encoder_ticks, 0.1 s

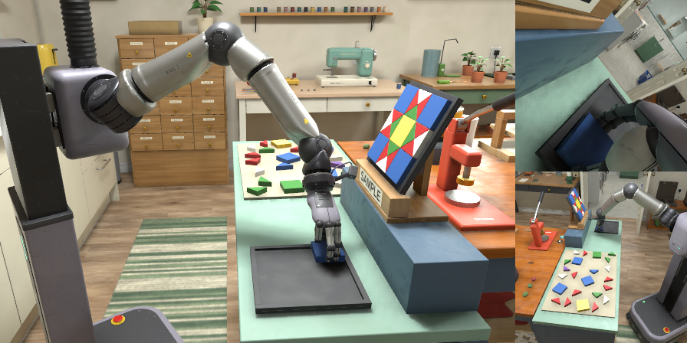R joints 130 29 -42 87 -38 -34 105, 313 -605 829, 0 0 -100, -51 -86 0, 53, tips 13 6 105, 20 72 106, 5 72 105, -9 36 47. Torso joints 702. Base. Camera -220 -1110 1269, 54 76 -36, 81 -58 0
3527,2382,1568,3036,1620,1663,3248,53,13,6,105,20,72,106,5,72,105,-9,36,47,702,0,0,2048

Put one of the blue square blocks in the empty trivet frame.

3527,2383,1567,3037,1620,1665,3248,38,13,15,104,20,68,106,5,67,105,-9,36,47,702,0,0,2048
